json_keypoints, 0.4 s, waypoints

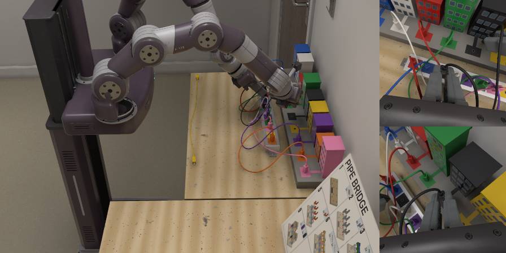R 628 -10 101, 35 55 -76, 86 -50 4, 11. L 532 68 100, 63 13 -76, 16 -99 -4, 11. Base. Camera 364 -1375 1049, -5 79 -61, 100 3 -5
{"right": {"points": [586.2, -75.2, 192.5, 614.8, -2.1, 100.5, 641.5, -17.5, 101.6]}, "left": {"points": [455.6, 52.5, 191.1, 534.1, 53.2, 99.1, 529.3, 83.7, 100.4]}, "base": [0.0, 0.0, 0.000]}

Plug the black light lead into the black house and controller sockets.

{"right": {"points": [591.7, -73.9, 175.2, 621.9, 0.2, 85.2, 639.2, -9.7, 85.1]}, "left": {"points": [452.0, 53.7, 175.2, 530.9, 58.1, 84.2, 527.2, 77.8, 84.2]}}
